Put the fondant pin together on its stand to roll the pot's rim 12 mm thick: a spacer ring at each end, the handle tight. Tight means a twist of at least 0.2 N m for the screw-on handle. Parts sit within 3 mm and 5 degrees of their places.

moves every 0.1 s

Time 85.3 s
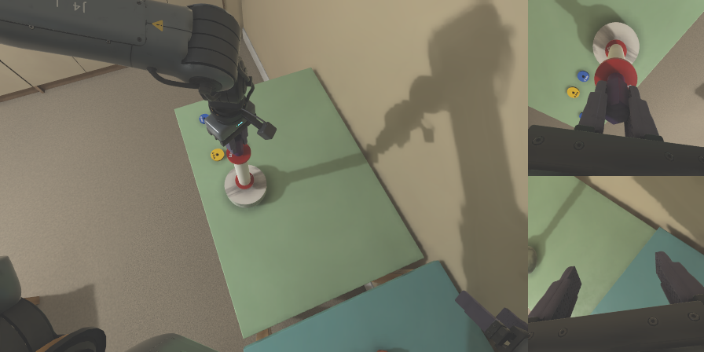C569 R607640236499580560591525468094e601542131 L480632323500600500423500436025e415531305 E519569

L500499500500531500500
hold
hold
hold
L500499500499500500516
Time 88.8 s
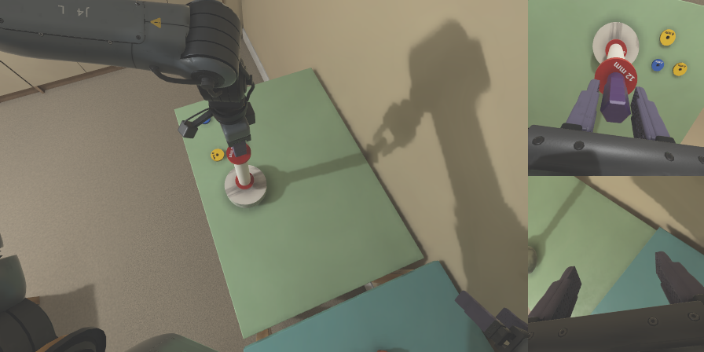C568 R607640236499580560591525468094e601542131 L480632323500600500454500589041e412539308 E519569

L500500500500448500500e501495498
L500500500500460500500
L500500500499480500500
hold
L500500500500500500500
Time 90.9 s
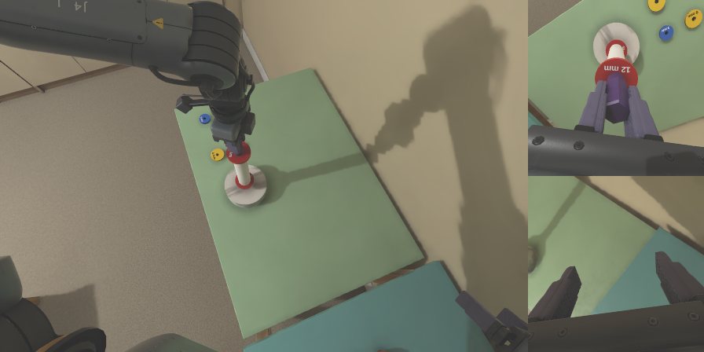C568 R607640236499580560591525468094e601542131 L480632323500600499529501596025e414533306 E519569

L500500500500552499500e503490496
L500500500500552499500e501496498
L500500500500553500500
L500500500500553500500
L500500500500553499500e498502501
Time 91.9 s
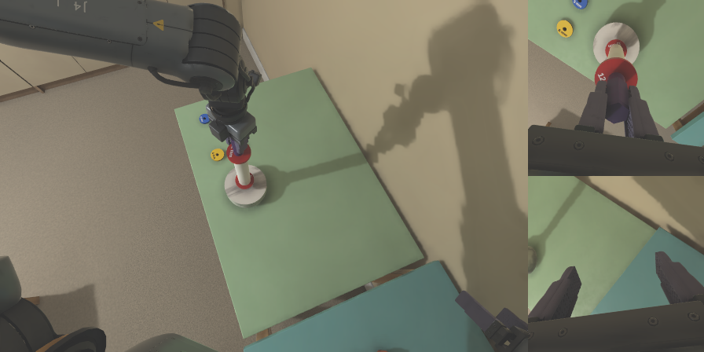C569 R607640236499580560591525468094e601542131 L480632323500600500567500426025e415531305 E519569

L500499500499553500500e499500500
L501499500500553500500
L500499500500553500500
L500499500499553500500e499502501
L500499500500553500500
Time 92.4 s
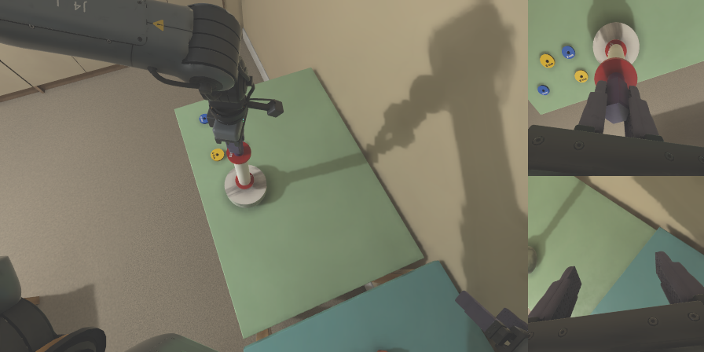C569 R607640236499580560591525468094e601542131 L480632323500600500483500402025e415531305 E519569

L500499500500553500500e500499500
L500499500499553500500e499501501
L500499500499553500500
L500499500500540500500
L500499500500519500500
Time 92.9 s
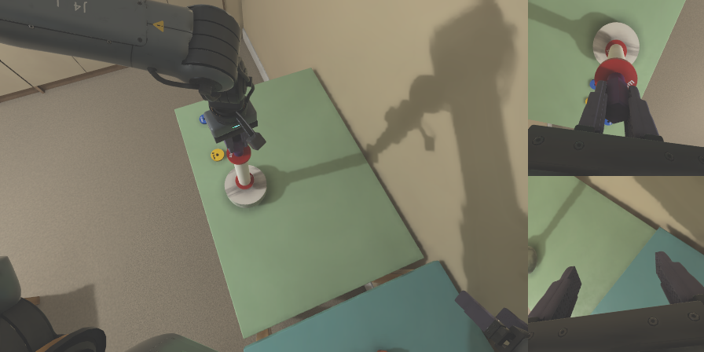C569 R607640236499580560591525468094e601542131 L480632323500600500409500458025e415530305 E519569

hold
hold
L500499500500500500516
hold
hold
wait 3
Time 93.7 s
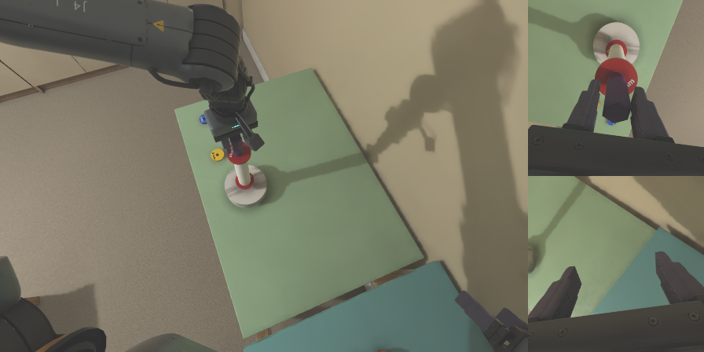C568 R607640236499580560591525468094e601542131 L480632323500600500409500459041e415530305 E519569

L500500500500496500500
L500500500500478500500
L500500500500458500500
L500501500499449500500
L500501500500447500500e497508503
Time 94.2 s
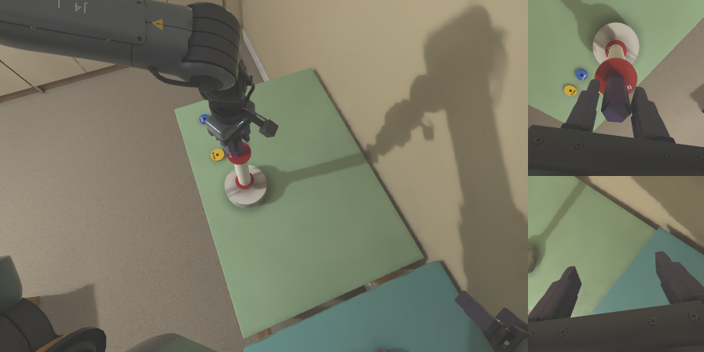C568 R607640236499580560591525468094e601542131 L480632323500600500442500419041e414533306 E519569

L500500500500447500500
L500500500500448500500
L500500500500447500500
L500500500500447500500e498506502
L500500500500448500500
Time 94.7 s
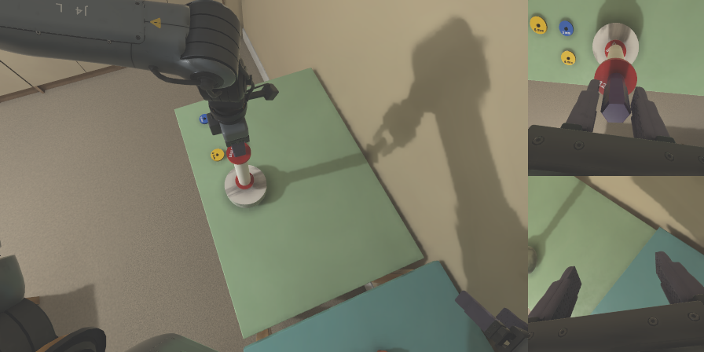C568 R607640236499580560591525468094e601542131 L480632323500600500538500408041e412538308 E519569

L500500500500447500500
L500500500500447500500e500501500
L500500500500448500500e502495498
L500500500500448500500
L500500500499447500500e500503501
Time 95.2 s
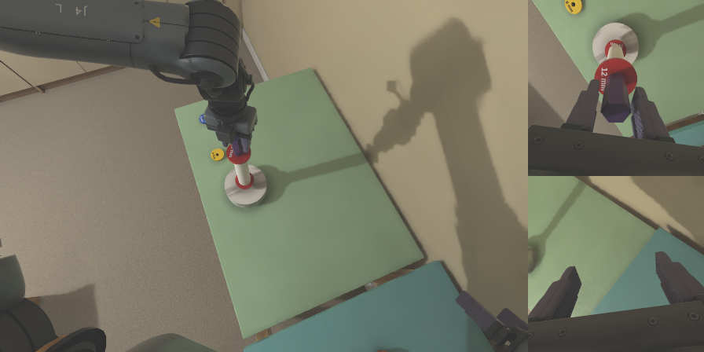C568 R607639236499580560591525468094e601542131 L480632323500600500598500482041e412539308 E519569

L500500500499447500500e502496499
L500499500500447501500
L500500500500447501500e500505502
L500501500500448500500e500497499
L500500500500448500500
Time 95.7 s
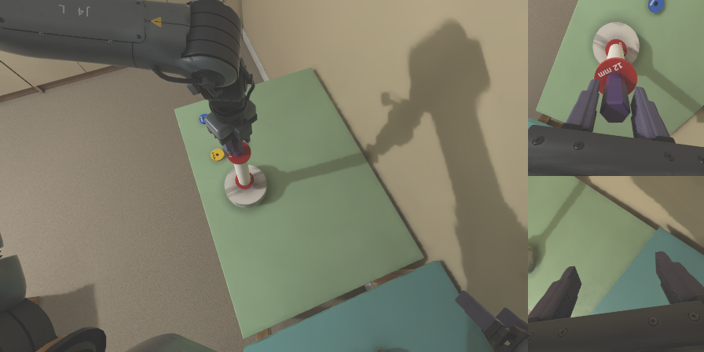C568 R607640236499580560591525468094e601542131 L480632323500600500567500574041e412539308 E519569

L500499500500447500500e499503501
L500500500500447500500e499501500
L500500500500448500500e501497499
L500500500500447500500e501497499
L500500500500447500500
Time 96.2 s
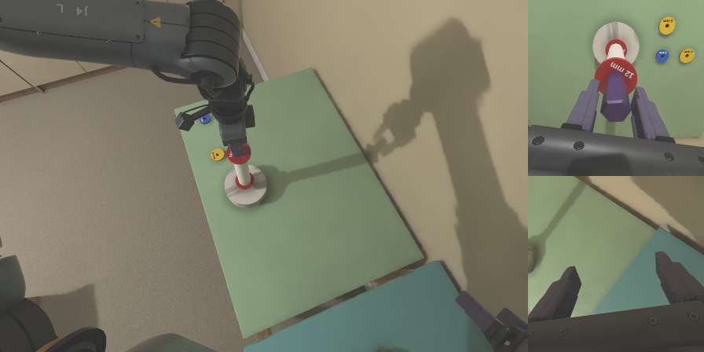C568 R607640236499580560591525468094e601542131 L480632323500600500473500596041e412538308 E519569

L500500500500448500500e501499500
L500500500500451500500e501496499
L500500500500470500500
L499500500499489500500
L500500500
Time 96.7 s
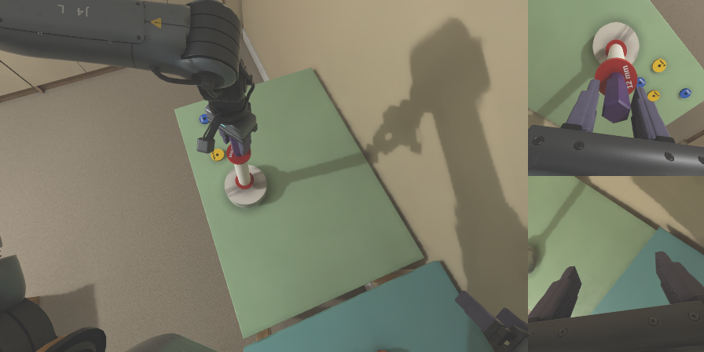C569 R607640236499580560591525468094e601542131 L480632323500600500419500558041e412539308 E519569

L500500500500500500460
hold
hold
hold
hold
hold
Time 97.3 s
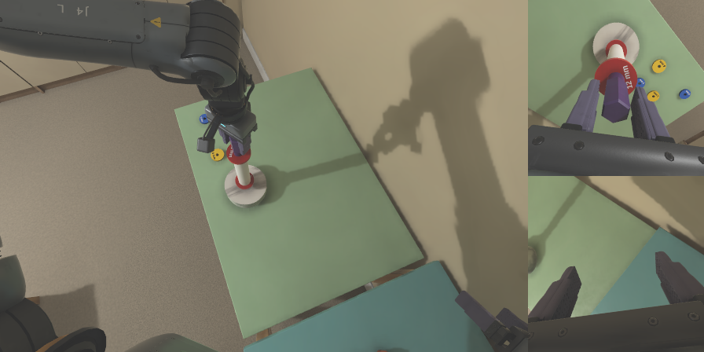C568 R607640236499580560591525468094e601542131 L480632323500600500419500558038e412539308 E519569

hold
hold
hold
hold
L500500500500504500500
L500500500500522500500
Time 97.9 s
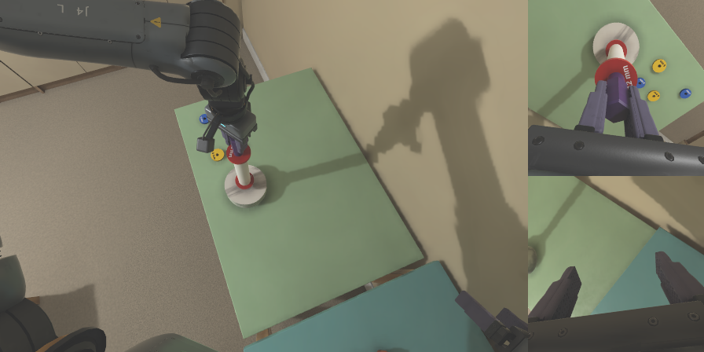C568 R607640236499580560591525468094e601542131 L480632323500600500420500560025e412539308 E519569

L500500500500541500500e502494498
L500500500500549500500
L500500500500550500500e503490496
L500500500500551500500
L500500500500551500500
